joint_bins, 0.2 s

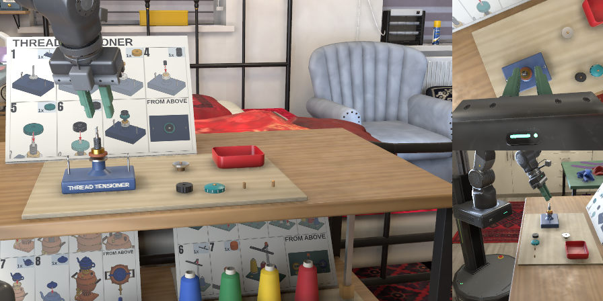R joints -7 21 106 14 24 156, 526 13 152, 47 16 -87, 32 -95 0, 25. Torso joints 416. Camera -282 -607 328, 88 40 -24, 42 -91 0

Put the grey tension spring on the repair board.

126 130 130 134 123 119 57 128
